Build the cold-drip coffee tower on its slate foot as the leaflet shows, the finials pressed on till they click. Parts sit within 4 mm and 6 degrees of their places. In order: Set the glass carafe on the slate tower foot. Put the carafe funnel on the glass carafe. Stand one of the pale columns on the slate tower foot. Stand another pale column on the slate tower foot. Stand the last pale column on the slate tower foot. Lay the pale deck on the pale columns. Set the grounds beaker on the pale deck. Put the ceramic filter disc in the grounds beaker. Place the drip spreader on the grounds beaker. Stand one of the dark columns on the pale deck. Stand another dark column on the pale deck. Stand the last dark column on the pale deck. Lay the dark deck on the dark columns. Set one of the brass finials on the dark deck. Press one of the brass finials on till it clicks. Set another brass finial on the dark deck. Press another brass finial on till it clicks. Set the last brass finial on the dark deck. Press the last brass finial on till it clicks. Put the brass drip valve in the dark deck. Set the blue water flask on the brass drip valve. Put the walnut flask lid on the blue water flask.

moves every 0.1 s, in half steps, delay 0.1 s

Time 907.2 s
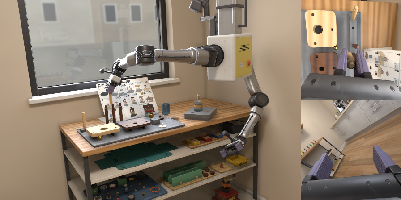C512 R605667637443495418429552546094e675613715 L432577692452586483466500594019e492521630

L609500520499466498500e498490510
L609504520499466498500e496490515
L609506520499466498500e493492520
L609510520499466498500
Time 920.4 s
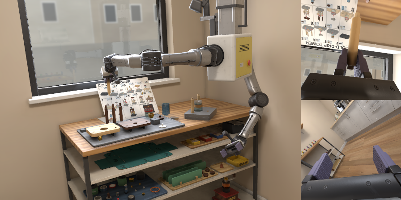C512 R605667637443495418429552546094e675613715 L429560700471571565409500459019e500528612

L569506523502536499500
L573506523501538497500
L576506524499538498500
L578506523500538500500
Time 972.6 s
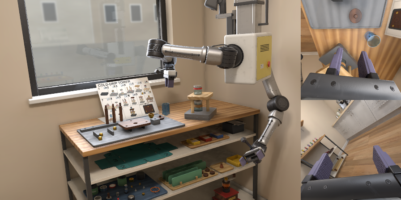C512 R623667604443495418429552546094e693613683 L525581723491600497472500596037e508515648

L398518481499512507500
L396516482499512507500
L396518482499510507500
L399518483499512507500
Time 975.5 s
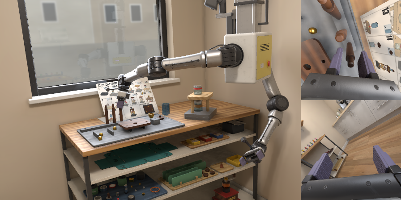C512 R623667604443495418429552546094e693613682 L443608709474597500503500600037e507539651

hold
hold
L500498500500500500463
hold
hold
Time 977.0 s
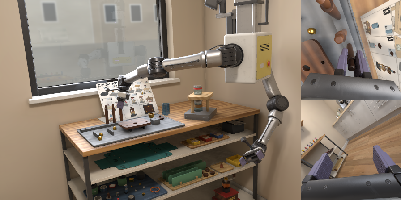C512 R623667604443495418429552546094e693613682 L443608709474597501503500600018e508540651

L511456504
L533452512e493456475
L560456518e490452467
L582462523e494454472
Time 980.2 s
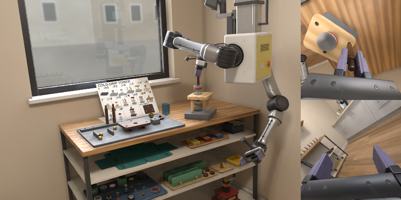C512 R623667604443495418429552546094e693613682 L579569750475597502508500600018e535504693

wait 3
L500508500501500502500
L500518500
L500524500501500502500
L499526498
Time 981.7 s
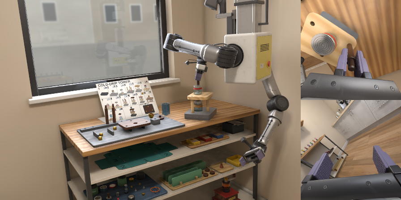C512 R623667604443495418429552546094e693613682 L579576750474596502508500600024e535508695

hold
hold
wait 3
L500490500
L500476500
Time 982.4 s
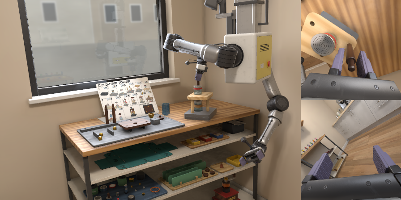C512 R623667604443495418429552546094e693613682 L579576750474596502508500600031e535508695

L500456500
L497442499500500500506e500462485
L488440497
L475448493501498502500
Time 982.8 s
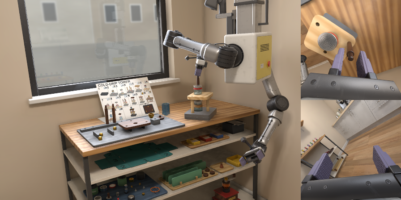C512 R623667604443495418429552546094e693613682 L579566749474596503508499600031e535503693

L450466485501496502500
L426484475500496504500
L409504470500494504500
L401516469500494504500e455504441
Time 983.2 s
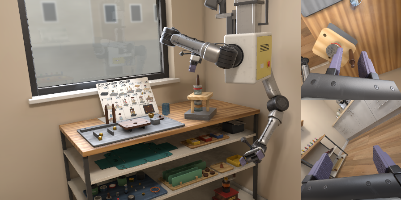C512 R623667604443495418429552546094e693613682 L567560745471596502505499600037e530498685

L399524467500494504500
L399526467501494506500
L400528469499492507500
L400526469499492507500
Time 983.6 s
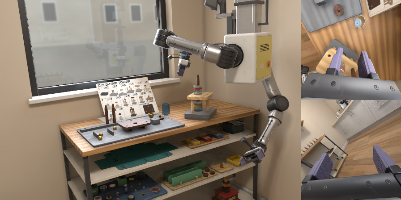C512 R623667604443495418429552546094e693613682 L542566738467595500499499600037e518502669

L400528469500494504500e470516445
L401528467500494504500e474514446
L401528467501494506500e476520449
L400528469501494506500e479520452
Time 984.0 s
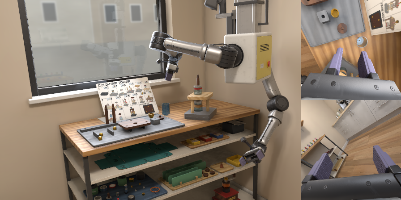C512 R623667604443495418429552546094e693613682 L520572731464593498495500600037e512506657

L400528469500494504500e483520460
L401528469498494505500e485520461
L401528467501494506500e487520464
L399528467501492506500
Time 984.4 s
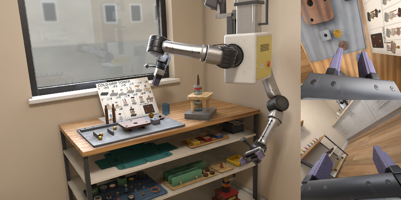C512 R623667604443495418429552546094e693613682 L501578725461592496491500600037e509509650

L400526469501492506500
L401528469498494505500
L401528469498494505500
L401528469501494506500
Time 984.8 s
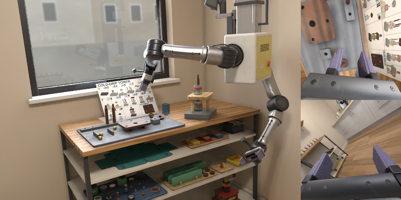C512 R623667604443495418429552546094e693613682 L479584718458590494485500599037e507515644

L399528467501494506500e496522495
L401528469500494504500
L402526470501494506500
L405526471499494507500
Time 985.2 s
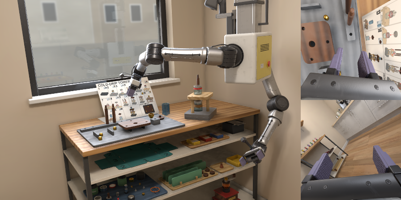C512 R623667604443495418429552546094e693613682 L454591709455589491480500598037e506522643

L417522475498496505500
L433518481500496504500
L453512488
L473508494501498502500
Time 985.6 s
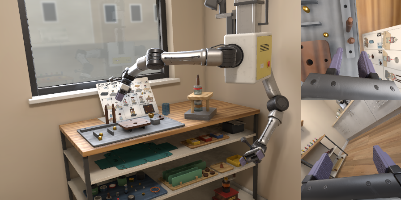C512 R623667604443495418429552546094e693613682 L440594705452587489477500597037e506528645

L488504498
hold
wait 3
L496506500
L491514500
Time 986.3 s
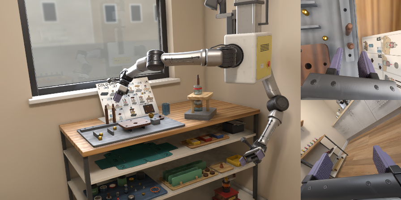C512 R623667604443495418429552546094e693613682 L438595704452587489477500597037e506529647

L486528497
L479538496498500501500
L476544495
L476542495
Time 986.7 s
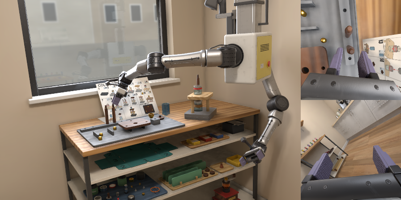C512 R623667604443495418429552546094e693613682 L434602703452587488477501597037e507536651

L481532497501500502500
L488518497
L496508500
hold
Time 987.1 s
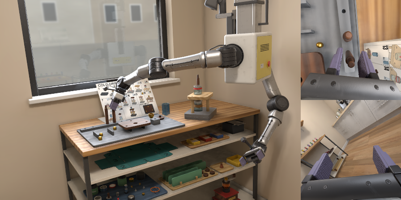C512 R623667604443495418429552546094e693613682 L431607703451587488476500597037e509541654

L500500500
L499498498500500500463
hold
L500500500
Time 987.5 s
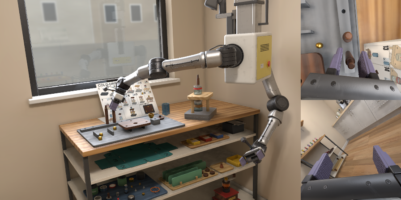C512 R623667604443495418429552546094e693613682 L430608703451587488477500597037e509541655

hold
hold
hold
hold
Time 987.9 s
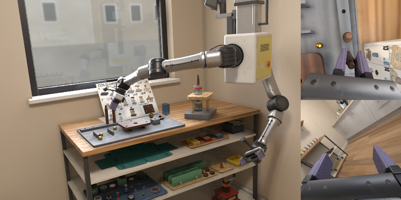C512 R623667604443495418429552546094e693613682 L430608703451587488477500597019e509541655

hold
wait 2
L500490500e498486501
L500478500
L503462501
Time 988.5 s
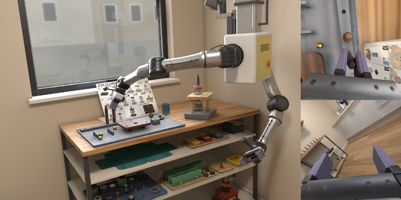C512 R623667604443495418429552546094e693613682 L431606703451586488477500597018e508540655

L512452502500496500500
L538450503500486500500
L565456505499478498500
L586462508499472498500
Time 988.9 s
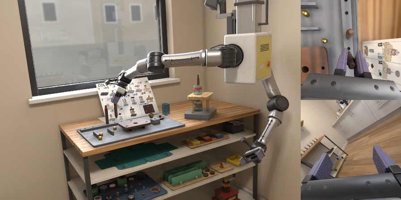C512 R623667604443495418429552546094e693613682 L436597703452586485470500595018e507532650

L600468509499466498500e500452485
L607472510500464500500
L607474510499464498500
L609474510499464498500
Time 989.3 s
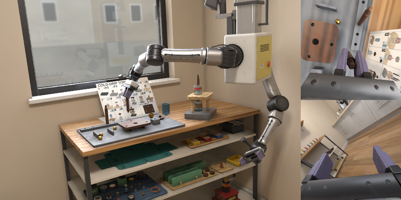C512 R623667604443495418429552546094e693613683 L458590705457586474448500585018e506522646

L609474510499464498500
L610474511499464498500e506474515
L608474512499464498500e507478521
L608474512499464498500e508482523
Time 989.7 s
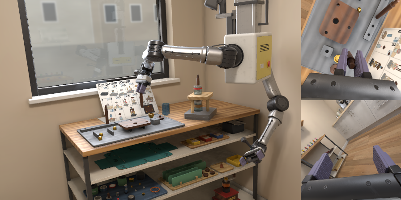C512 R623666604443495418429552546094e693613682 L481584707465587464428500569018e507517647

L610474511499464498500e508484525
L610474513499464498500e509486526
L610474513499464498500e510488528
L610474511499464498500e510488528
